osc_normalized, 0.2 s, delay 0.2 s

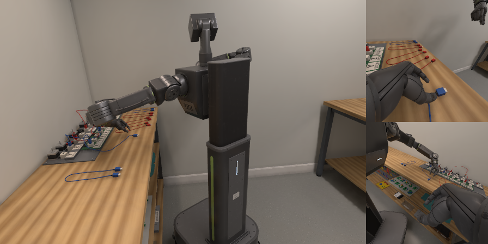R 332 -120 196, -45 14 -88, 29 96 0, 17, tips 12 19 105, 13 60 105, 5 36 63, -8 33 56, -18 32 50. L 399 325 48, -42 -56 -71, -80 60 0, 17, tips 12 -18 105, 13 -60 105, 6 -36 62, -9 -34 55, -18 -33 50. Base. Camera -782 702 526, 78 -51 -36, -57 -82 -6

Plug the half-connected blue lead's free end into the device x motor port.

[0.000, 0.000, 0.000, 0.000, 0.000, 0.000, 0.59, 0.000, 0.000, 0.000, 0.000, 0.000, 0.000, 0.000, 0.000, 0.000, 0.000, 0.000, 0.000, 0.000, 0.000, 0.000, -0.015, -0.022, -0.031, 0.000, 0.000, 0.000, 0.58, 0.000, 0.000, 0.000, 0.000, 0.000, 0.000, 0.000, 0.000, 0.000, 0.000, 0.000, 0.000, 0.000, 0.000, 0.000, 0.000, 0.000, 0.000]
